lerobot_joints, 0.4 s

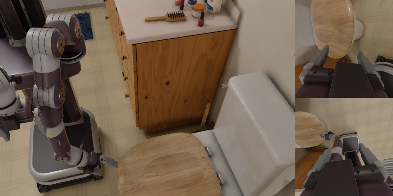R joints -34 20 16 88 0 55 34, 411 44 946, 0 0 -100, 0 -100 0, 94. L joints -18 70 64 38 -75 45 79, 385 244 532, 13 67 -73, -14 -72 -68, 94. Torso joints 619. Camera 895 293 1604, -62 16 -77, 24 97 1
{"right_j1.pos": -33.7, "right_j2.pos": 20.5, "right_j3.pos": 16.4, "right_j4.pos": 88.0, "right_j5.pos": -0.1, "right_j6.pos": 55.2, "right_j7.pos": 33.7, "right_grip.pos": 100, "left_j1.pos": -17.8, "left_j2.pos": 70.4, "left_j3.pos": 64.2, "left_j4.pos": 37.7, "left_j5.pos": -75.5, "left_j6.pos": 44.6, "left_j7.pos": 79.3, "left_grip.pos": 100, "t1.pos": 618.6}

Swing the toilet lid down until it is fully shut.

{"done": true}
